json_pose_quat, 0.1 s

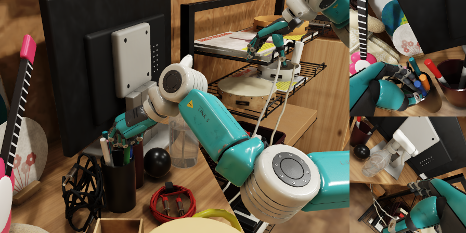R 363 40 250, 0 0 -100, 100 0 0, 63, tips 10 -8 81, 14 69 82, 3 70 83, -8 70 80, -19 69 68. L 499 320 140, 33 -20 -92, -64 -76 -6, 20, tips 10 -16 82, 16 -46 83, 4 -46 82, -6 -27 43, -14 -26 39. Camera 105 705 435, 55 -73 -41, -80 -60 0
{"right": {"position": [0.363, 0.040, 0.250], "rotation": [0.000, -0.707, -0.707, 0.001], "gripper": 0.063, "thumb": [0.010, -0.008, 0.081], "index": [0.014, 0.069, 0.082], "middle": [0.003, 0.070, 0.083], "ring": [-0.008, 0.070, 0.080], "little": [-0.019, 0.069, 0.068]}, "left": {"position": [0.499, 0.320, 0.140], "rotation": [0.038, 0.918, -0.343, 0.196], "gripper": 0.020, "thumb": [0.010, -0.016, 0.082], "index": [0.016, -0.046, 0.083], "middle": [0.004, -0.046, 0.082], "ring": [-0.006, -0.027, 0.043], "little": [-0.014, -0.026, 0.039]}}

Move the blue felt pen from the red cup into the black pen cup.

{"right": {"position": [0.363, 0.039, 0.250], "rotation": [0.000, -0.707, -0.707, 0.000]}, "left": {"position": [0.499, 0.318, 0.164], "gripper": 0.019, "index": [0.015, -0.046, 0.083], "middle": [0.004, -0.046, 0.083]}}
